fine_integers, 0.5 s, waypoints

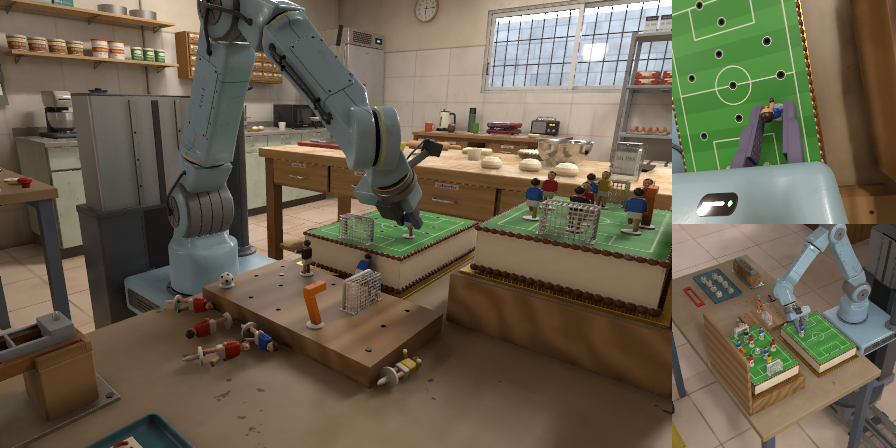R 506 123 97, 1 67 -74, 100 -1 1, 21. Base. Camera 863 -503 286, -62 74 -27, 76 65 1
50596,12278,9696,-17991,-17904,-6993,2135,0,0,0

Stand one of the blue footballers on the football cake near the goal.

51145,12177,9714,-17967,-17892,-6939,3554,0,0,0
